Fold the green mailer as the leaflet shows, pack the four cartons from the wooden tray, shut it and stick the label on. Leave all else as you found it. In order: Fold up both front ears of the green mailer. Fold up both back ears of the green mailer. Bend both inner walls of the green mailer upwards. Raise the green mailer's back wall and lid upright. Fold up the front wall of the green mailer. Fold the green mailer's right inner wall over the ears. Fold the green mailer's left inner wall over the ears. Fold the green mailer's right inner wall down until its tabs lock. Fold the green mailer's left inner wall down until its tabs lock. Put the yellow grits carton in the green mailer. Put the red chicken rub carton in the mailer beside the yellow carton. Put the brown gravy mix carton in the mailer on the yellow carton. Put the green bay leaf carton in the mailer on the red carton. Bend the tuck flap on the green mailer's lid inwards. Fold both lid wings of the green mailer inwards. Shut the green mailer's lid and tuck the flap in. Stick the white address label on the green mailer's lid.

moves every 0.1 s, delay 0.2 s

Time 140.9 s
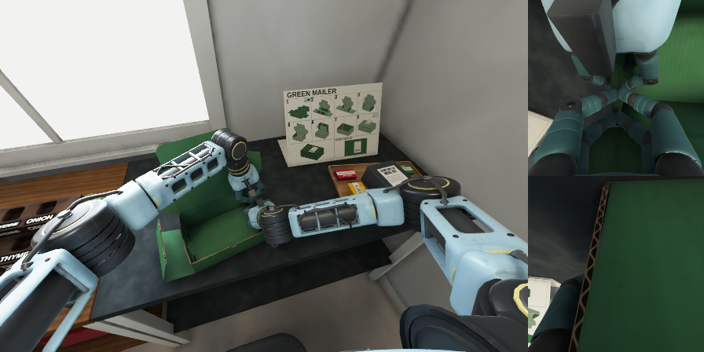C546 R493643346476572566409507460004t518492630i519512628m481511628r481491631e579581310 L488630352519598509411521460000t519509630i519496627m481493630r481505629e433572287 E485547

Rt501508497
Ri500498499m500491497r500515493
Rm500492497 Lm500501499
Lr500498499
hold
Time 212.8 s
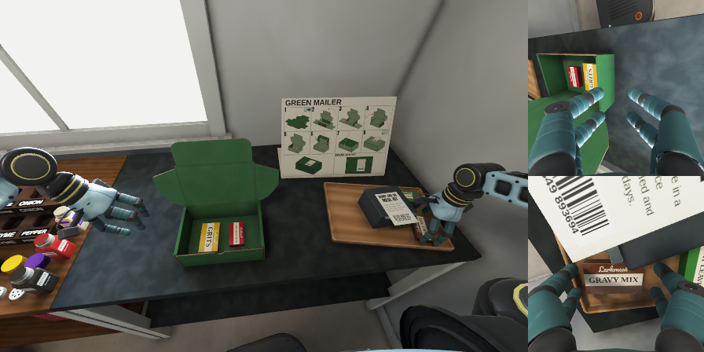C547 R625644333500600500521500598097t518444631i519556631m481556631r481443631e622551266 L418612316542591504410543492030t518523631i519477631m481477631r481523631e376563239 E485547

Rr500503501
hold
R501506499502500500500r500504502
Rr500505502
hold
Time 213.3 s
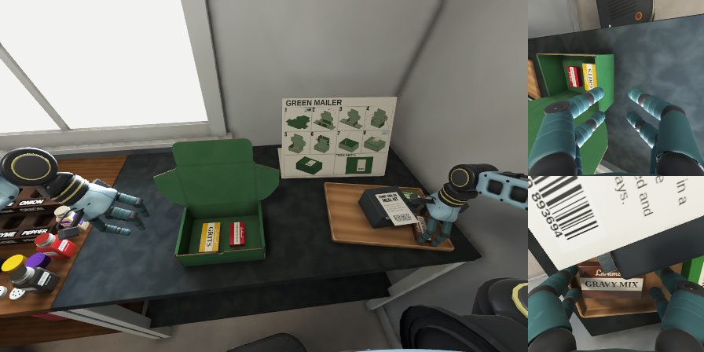C547 R626646334500600498521502598097t518444631i519556631m481556631r481441630e622553269 L418612316543590504410543492030t518523631i519477631m481477631r481523631e377563239 E485547

Rr500506503
Rt500506501i500495500m500496500r500509502
Rt500506500r500508501
Rm500496500
Rt500504500i500495500m500496500r500508501
Rt500505500i500495500m500496500r500510502
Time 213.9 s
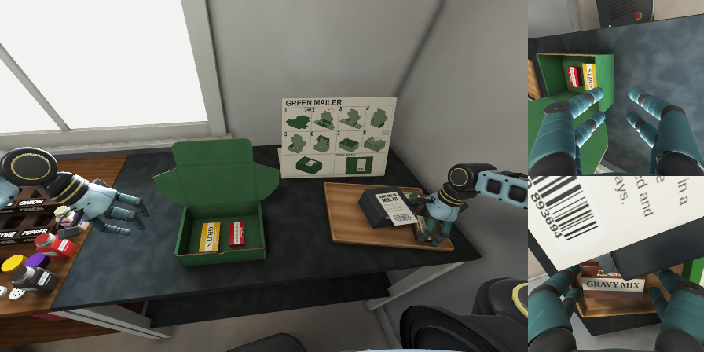C547 R626646334501600497521503598090t518448631i519553631m481554631r481442630e622553269 L419612316543590504410543492030t518523631i519477631m481477631r481523631e377563240 E485547

Rt500505500i500495500m500496500
Rt501500500i500501500m500496500r500511502
Rt500499500m500496500
Rm500496500
Rm500501500r500511502
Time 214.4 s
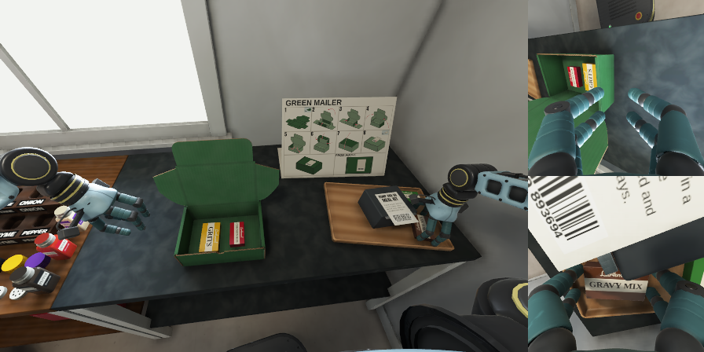C547 R626646334501600497521502598083t519451631i519551631m481549631r481442629e622553269 L418612316543590504410543492030t518523631i519477631m481477631r481523631e377563240 E485547

Rt500503500i500497500m500498500r500509503
Rt500506501i500491501m500492501r500515504
Rt500510500i500486501m500486500r500521503
Rt500510501i500486501m500485500r500522503
Rm500488500
R501505501i500490500m500490500
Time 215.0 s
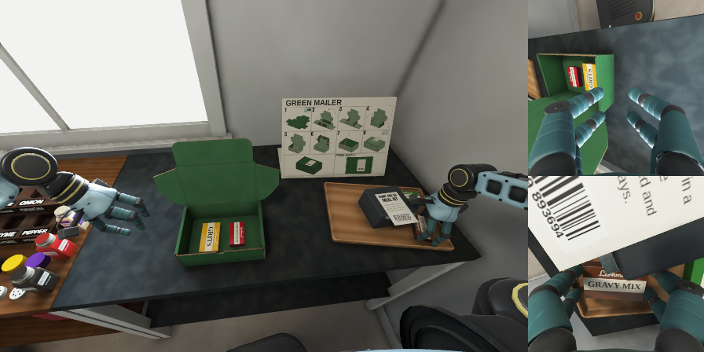C547 R626646334501600497521503598080t519451631i519547632m481545632r481443629e622553269 L418612316543590504410543492030t518523631i519477631m481477631r481523631e377563240 E485547

Rt500511500m500491500
hold
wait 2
R501494502
R501481502
R501463501r500515502
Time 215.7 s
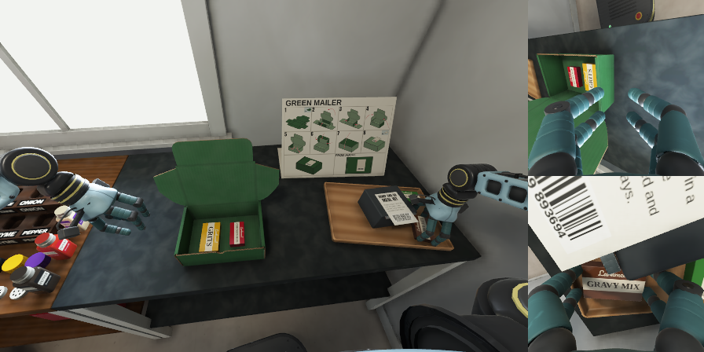C547 R626646334501600497522503598080t519451631i519546632m481544632r481444629e622553270 L418612316543590504410543492030t518523631i519477631m481477631r481523631e377563240 E485547

R499446498t499510501i500487501m500487500r500511501
R491440497e504489478
R480443496501499500500e503493481
R461457497500497500500
R442473496500495500500
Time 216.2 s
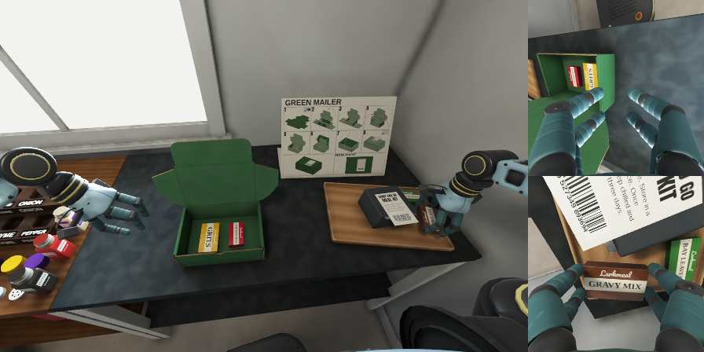C547 R625632334500600500521500598079t519453631i519548631m481546632r481450631e622549262 L418612316542591504410542492030t518523631i519477631m481477631r481523631e376563239 E485547

R426487494499494501500
R418494493500493501500
R415498492500493501500
R414499492500493501500
R413499493499493501500
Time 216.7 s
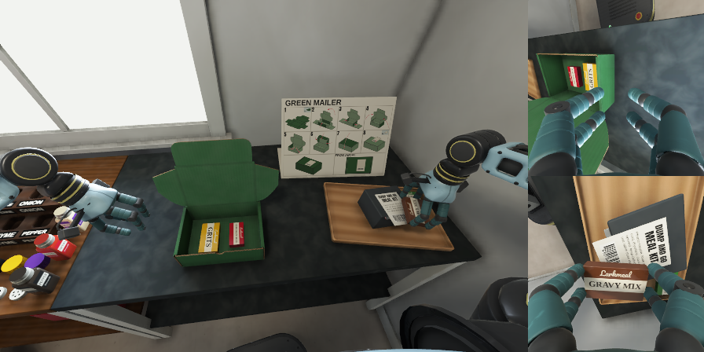C547 R603621332501600500515500599079t518453631i519548632m481546632r481450631e623548260 L418612316542591504410543492030t518523631i519477631m481477631r481523631e376563239 E485547

R413499493499493501500
R413500493500493501500
R414500493500493500500
R414500492500493501500i500486500m500486500r500509501
R414499492500493501500e462523559
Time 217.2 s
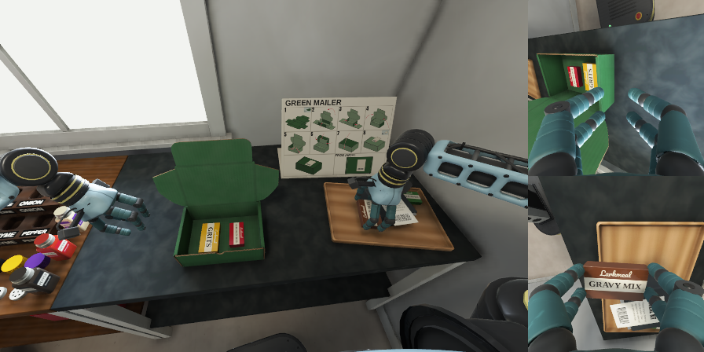C547 R566621330501600500505500600079t518453631i519548632m481546632r481450631e618555278 L418612316542591504410542492030t518523631i519477631m481477631r481523631e376563239 E485547

R415499492500494501500e454521559
R415499493500494501500e446518558
R415499493500493501500
R415499493500493501500
R417499494501493501500
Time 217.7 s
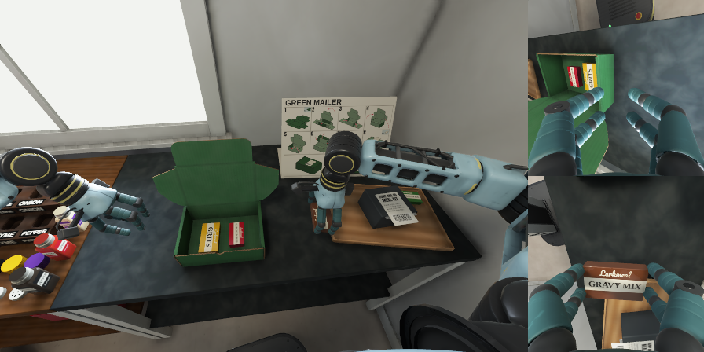C547 R535621327501600500497500600079t518452631i519548632m481545632r481450631e605562297 L418612315542591504410542492030t518523631i519477631m481477631r481523631e376563239 E485547

R418499495501494501500
R419499497501494501500
R420499498500495501500e424505521
R421499499500495501500e423499515
R422500500501495501500
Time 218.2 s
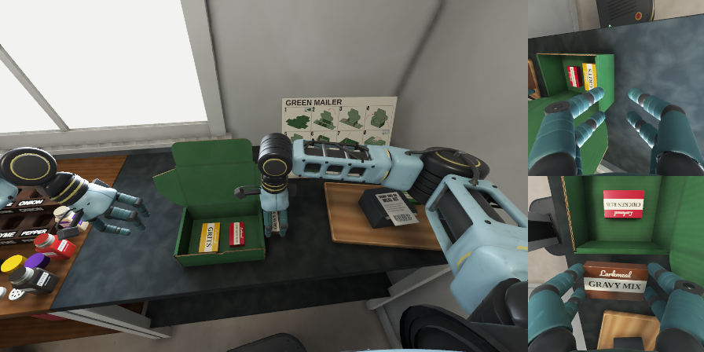C547 R502621326501600500488500599079t518452631i519548632m481545632r481450631e577568313 L418612315542591504410542492030t518523631i519477631m481477631r481523631e376563239 E485547

R424501500501495501500
R428505499501495501500
R438514498
R451523497
R469521497
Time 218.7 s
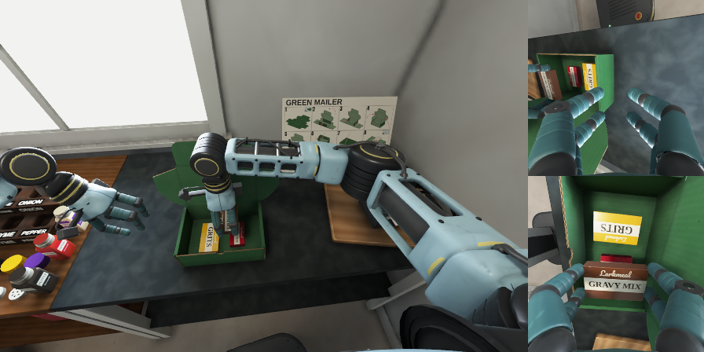C547 R471621326501600500481501598079t518452631i519548632m481545632r481450631e546568316 L419612315542590504410543492030t518523631i519477631m481477631r481523631e377563239 E485547

hold
hold
hold
hold
hold
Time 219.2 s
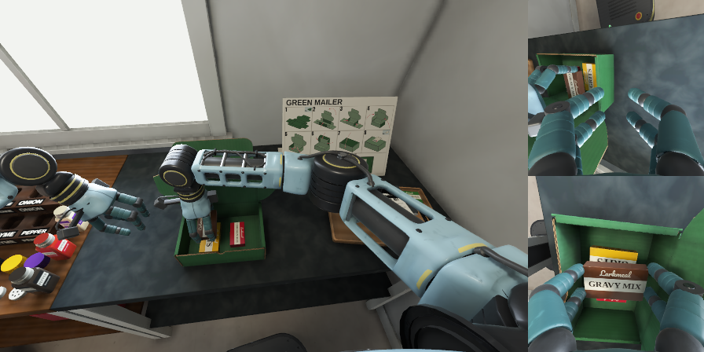C547 R457628325501600500479500598079t518452631i519548632m481545632r481450631e533570313 L419612315542590504410543492030t518523631i519477631m481477631r481523631e377563239 E485547

hold
hold
R503499500
hold
R503499500r500511501
hold
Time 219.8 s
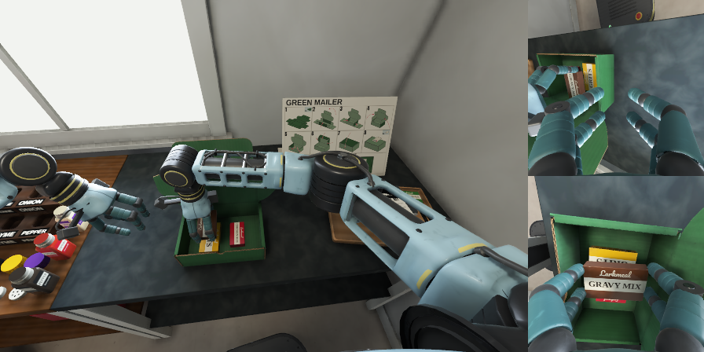C547 R457628325500600500479500598079t518452631i519548632m481545632r481450631e533570313 L419612315543590504410543492030t518523631i519477631m481477631r481523631e377563239 E485547

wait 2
R502514498500499500500
R502527498
R502534497500498500500
R501532498
R502526498
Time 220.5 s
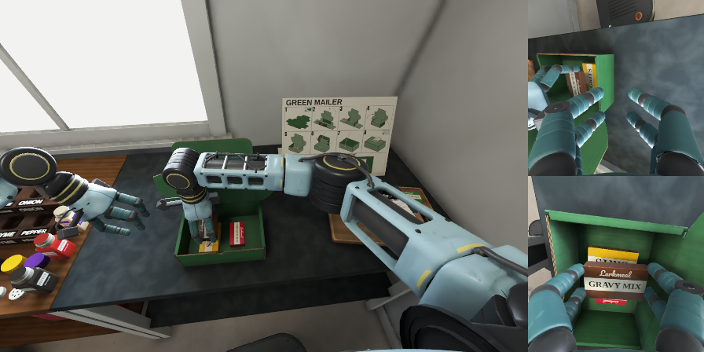C547 R458631325500600500479500598079t518452631i519548632m481545632r481450631e533571312 L419612315542590504410543492030t518523631i519477631m481477631r481523631e377563239 E485547

R502519499
R502511499
hold
R501504499
hold
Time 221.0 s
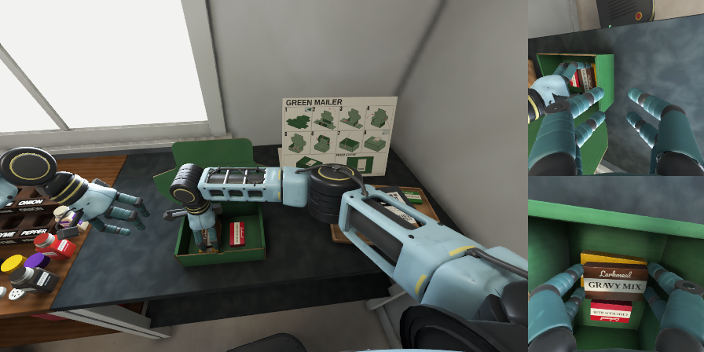C547 R458641325500600500477500597079t518452631i519548632m481546632r481450631e533576311 L419612315542590504410543492030t518523631i519477631m481477631r481523631e377563239 E485547

hold
Rt500507500i500490500m500490500r500508500
Rt500502500i500497500m500497500r500503500
Rt500499500i500501500m500501500r500499500
Rt500497500i500503500m500503500r500497500
Rt500495500i500505500m500505500r500495500
Rt500494500i500506500m500508500r500494500
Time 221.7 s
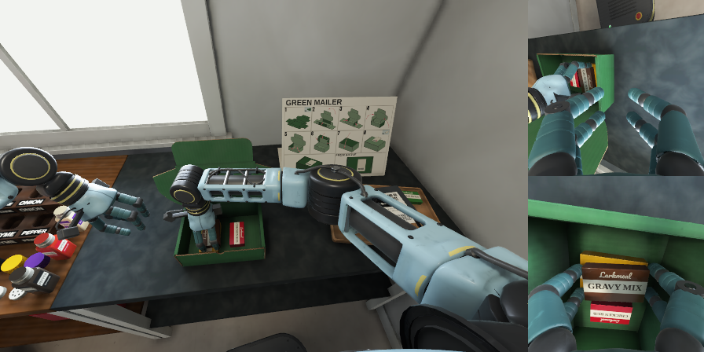C547 R458642325500600500477500597082t518451631i519549631m481547631r481449631e532576311 L419612316543590504410543492030t518523631i519477631m481477631r481523631e377563239 E485547

Rt500496500i500504500m500506500r500498500
hold
R502497499
R501486500e500491503
R503472500e503485506
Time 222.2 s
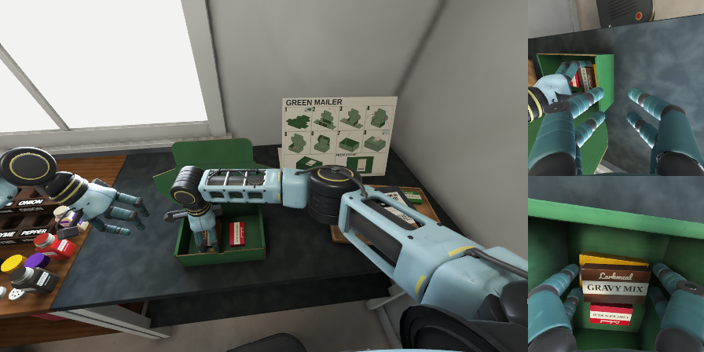C547 R458642324500600500477500597094t518445631i519555631m481554632r481444631e533576310 L419612315542590504410543492030t518523631i519477631m481477631r481523631e377563239 E485547

R509457500e510480510
R519449500e521479513
R538455501500501500500
R557467501500502500500
R573481501499503500500
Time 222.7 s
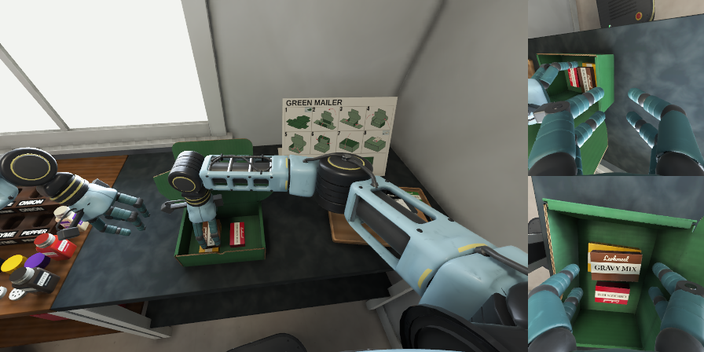C547 R461629325500600501478499597094t518445631i519555631m481554632r481445631e536571313 L419612315543590504410543492030t518523631i519477631m481477631r481523631e377563239 E485547

R582491500499504499500
R586496499499505499500e580497495
R587499499499505499500e581495487
R586500502499505499500e579492480
R586500508499505499500
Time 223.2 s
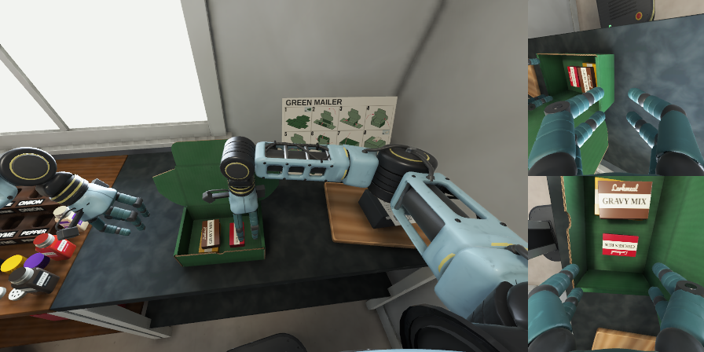C547 R490622325499600501482499598094t518445631i519555631m481554632r481445631e563569316 L419612315543590504410543492030t518523631i519477631m481477631r481523631e376563239 E485547

R585500514499505499500
R585500519500505499500
R584500521500505499500
R584500522500505499500
R583500523500505499500
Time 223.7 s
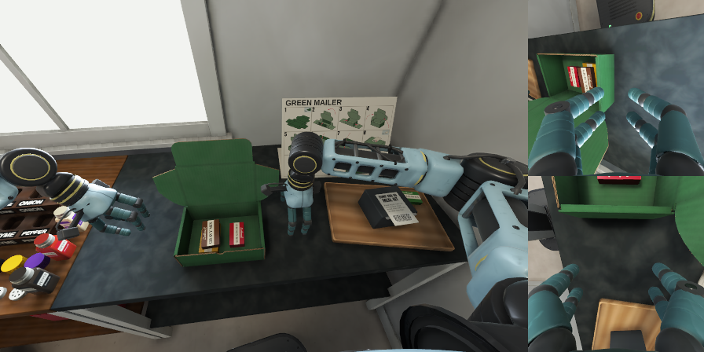C547 R523623330499600500489500599094t518445631i519555631m481554632r481445631e593566306 L418612315543590504410543492030t518523631i519477631m481477631r481523631e376563239 E485547

R584500522500504499500
R583499523500504499500
R583499522500505499500
R583499522500505499500
R582499522500505499500
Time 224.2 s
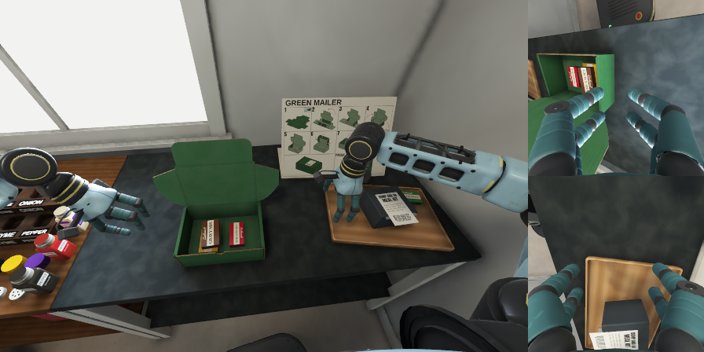C547 R556623340499600500495500600094t518445631i519555631m481554632r481445631e611560289 L418612315543590504410543492030t518523631i519477631m481477631r481523631e376563239 E485547

R583500523500505499500
R582500522500505499500
R582499523501505499500
R582499523501504499500
R582499522501504499500
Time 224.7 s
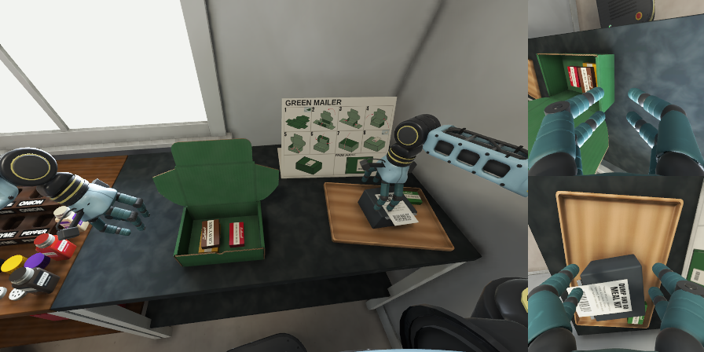C547 R589623350499600499502501600094t518445631i519555631m481554632r481445631e617556280 L418612315542590504410543492030t518523631i519477631m481477631r481523631e376563239 E485547

R581500522501504499500
R575505520501504499500e490505521
R564510517500504499500e484509526
R544508512e486507521
R523505506e491503513
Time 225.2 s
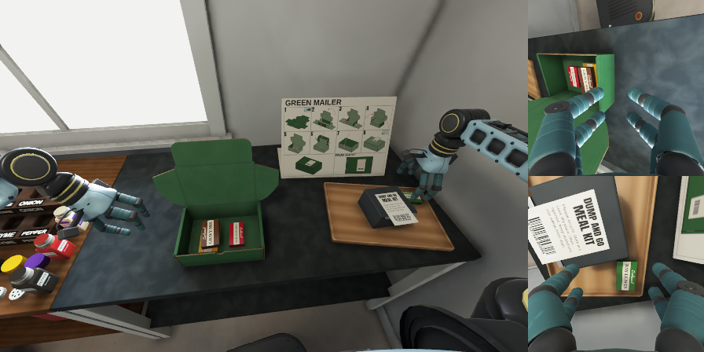C547 R621624359498600500508501600094t518445631i519555631m481554632r481445631e615557282 L418612315542591504410542492030t518523631i519477631m481477631r481523631e376563239 E485547

Re497501505
R501500500501500498500
R499499499
hold
hold
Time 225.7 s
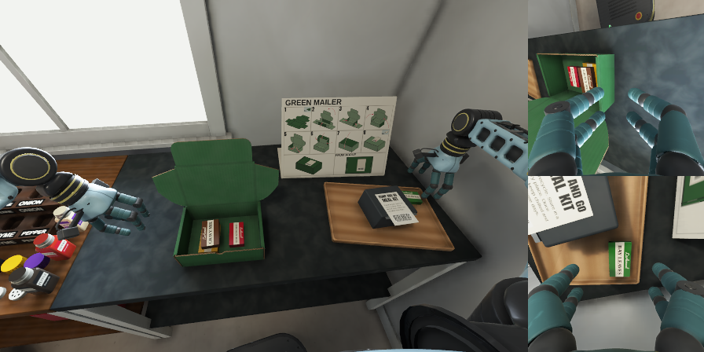C547 R629625361500600500509500600094t518445631i519555631m481554632r481445631e612558287 L418612315542591504410543492030t518523631i519477631m481477631r481523631e376563239 E485547

hold
R499499499
hold
R498498499
R497498499
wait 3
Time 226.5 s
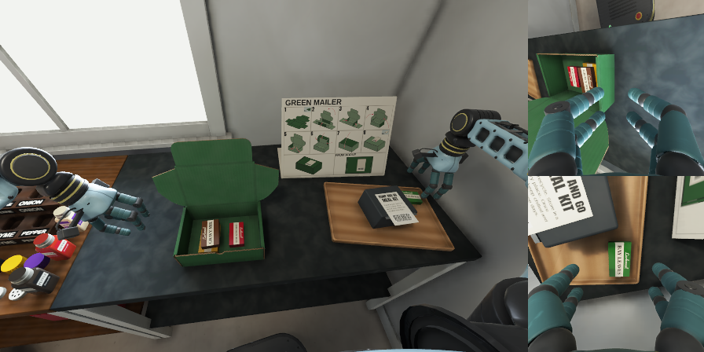C547 R629625361500600500509500600094t518445631i519555631m481554632r481445631e612558287 L418612315542591504410543492030t518523631i519477631m481477631r481523631e376563239 E485547

hold
R500505499t500511500i500490500m500491500r500511500
R500511499t500512500i500489500m500489500r500513500
R500515500t500512500i500489500m500490500r500513500
R499517500t500505500i500490500m500490500r500505500
R499517500t500505500i500496500m500496500r500505500
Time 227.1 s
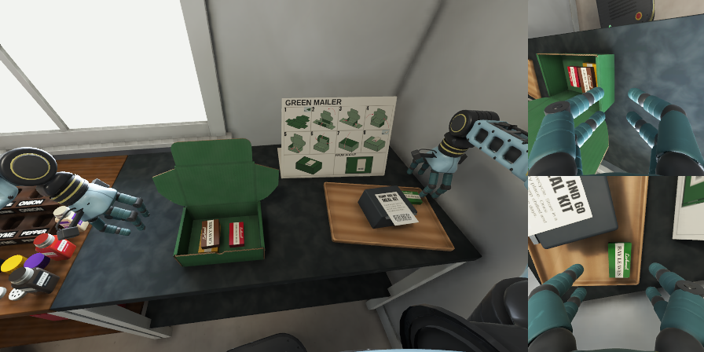C547 R629626361500600500509500600079t518453631i519548631m481548632r481452631e612558287 L418612315542591504410543492030t518523631i519477631m481477631r481523631e376563239 E485547

R500517500500501500500t500504500i500496500m500496500r500505500
R500517500t500501500m500499500r500503500
R500517500t500505500i500492499m500492499r500508500
R499517500t500502500i500498500m500498500r500503500
R499517500t500506499i500493499m500493499r500508499
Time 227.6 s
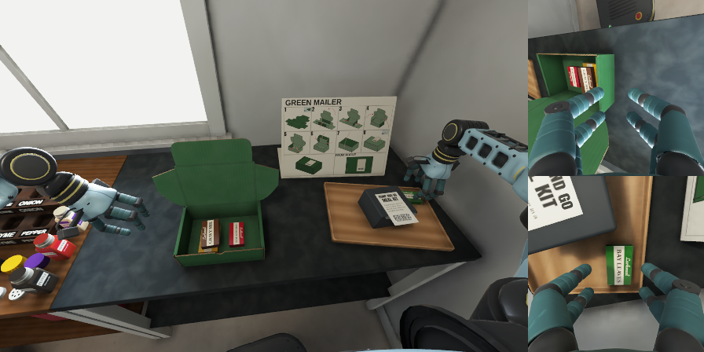C547 R629634362500600500510500600063t518461631i519540631m481540632r481461631e611561290 L418612315542591504410543492030t518523631i519477631m481477631r481523631e376563239 E485547

R499520500t500499500i500502500m500501500r500498500
R500522499
R499522497
R499519495
R499512495
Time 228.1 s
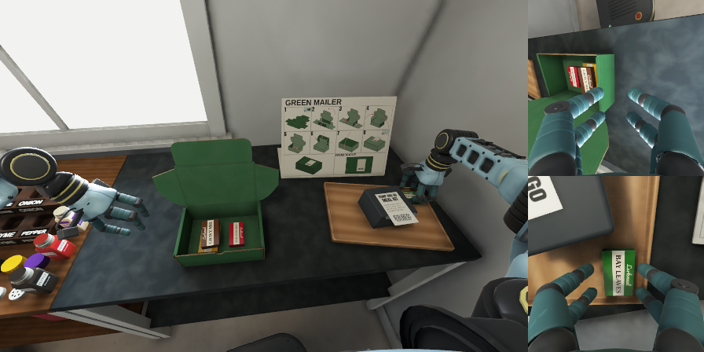C547 R629642362500600500510500599057t518464631i519536631m481536631r481464631e608564292 L418612315542591504410543492030t518523631i519477631m481477631r481523631e376563239 E485547

hold
hold
hold
hold
Rt500505500i500495500m500495500r500505500
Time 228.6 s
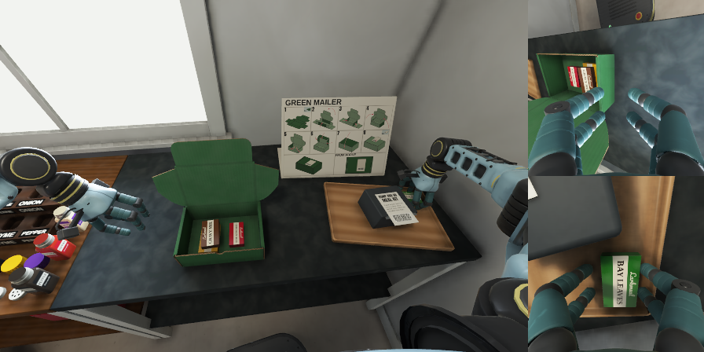C547 R629647361500600500510500599059t518463631i519538631m481538631r481463631e608566292 L418612315542591504410543492030t518523631i519477631m481477631r481523631e376563239 E485547

hold
Rt500505500i500495500m500495500r500505500
Rt500505500i500495500m500495500r500505500
Rt500505500i500495500m500495500r500505500
Rt500505500i500495500m500495500r500505500
Rt500501500i500499500m500499500r500501500
